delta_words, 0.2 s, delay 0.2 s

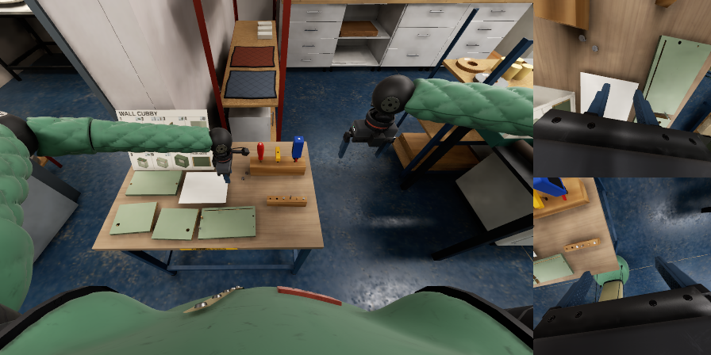R 300 496 441, 0 100 0, 100 0 0, 110. L -164 711 507, 0 100 0, -1 0 -100, 42. Base. Head 0 54. Camera 858, 0 82 57, 100 0 0

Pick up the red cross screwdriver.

R near 1 tipaway 0 L right 78 up 50 away 81 tipaway 0 open 11 B500500500
